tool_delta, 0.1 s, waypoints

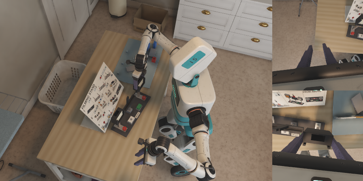R 48 1584 1139, 0 100 0, 48 0 88, 95. L 29 1399 500, -43 90 4, 11 1 99, 39. Base. Camera 1780, 1 83 56, 100 -2 0

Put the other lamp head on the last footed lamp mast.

R500500506501501500490 L499501499500500500500 B499500500
